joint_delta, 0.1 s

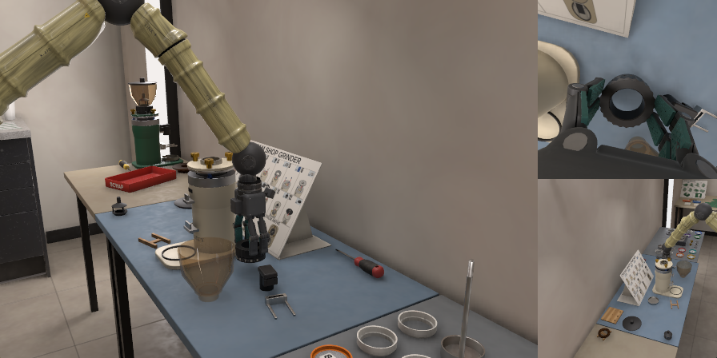R joints 132 19 -30 99 19 -33 153, 650 -619 83, 0 0 -100, -39 -92 0, 79. Torso joints 607. Base. Camera -242 -1423 594, 74 62 -27, 64 -77 -1

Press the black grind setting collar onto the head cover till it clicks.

R508494496503500494501471
